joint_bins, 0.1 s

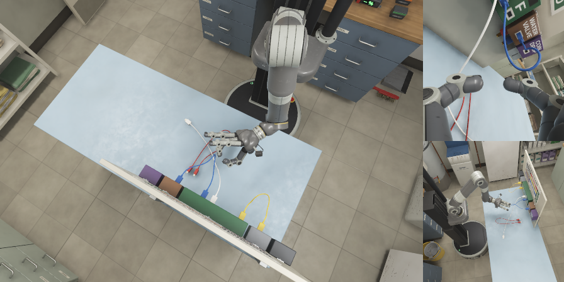R joints -9 46 12 134 81 -103 60, 618 -14 178, 85 -50 -18, -15 -55 82, 29, tips 0 -28 158, 30 125 157, 0 25 160, -30 125 157. Torso joints 790. Base. Camera 822 112 1162, -25 -19 -95, -46 88 -6

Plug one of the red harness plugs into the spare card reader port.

136 128 127 132 112 135 140 49 128 128 128 128 128 128 128 128 128 128 128 128 128 128 128 128
